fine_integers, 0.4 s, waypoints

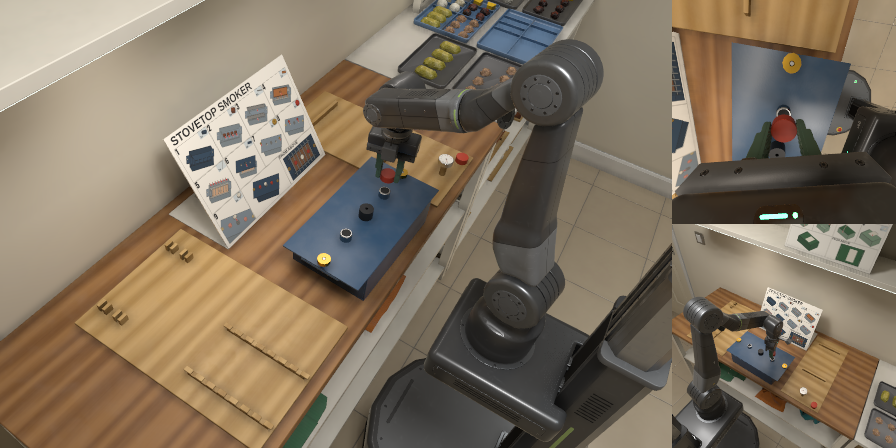R 441 -138 162, -1 0 -100, -98 -21 1, 34. Base. Camera 95 743 1036, 31 -58 -75, -84 -54 7
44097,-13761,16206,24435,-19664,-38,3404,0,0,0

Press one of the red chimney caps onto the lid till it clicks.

44173,-13844,15737,24452,-19674,-63,2405,3,18,0
